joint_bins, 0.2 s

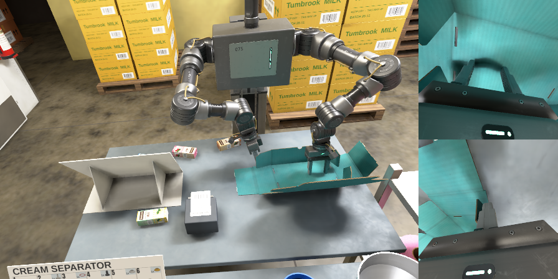R joints 80 11 -107 116 -63 -32 94, 409 -10 815, 20 27 -94, -97 -5 -22, 0. L joints 91 32 -125 111 -55 -20 -12, 481 243 796, 18 1 -98, 4 -100 0, 59. Torso joints 731. Base. Camera 1298 -145 1685, -77 -7 -63, -1 100 -9

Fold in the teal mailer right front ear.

134 120 138 103 126 161 118 0 128 128 128 128 128 128 128 138 128 128 128 128
